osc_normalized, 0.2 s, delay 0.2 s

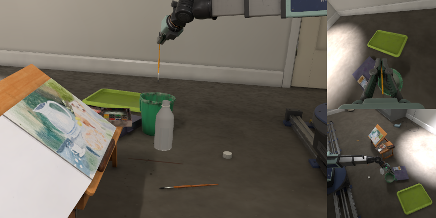R 811 -224 377, 55 -59 -59, -81 -55 -20, 2. Base. Camera 322 1374 614, 26 -92 -30, -95 -29 7

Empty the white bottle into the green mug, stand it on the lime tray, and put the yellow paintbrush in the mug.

[0.004, -0.002, -0.336, -0.014, 0.001, -0.005, 1.00, 0.000, 0.000, 0.000]
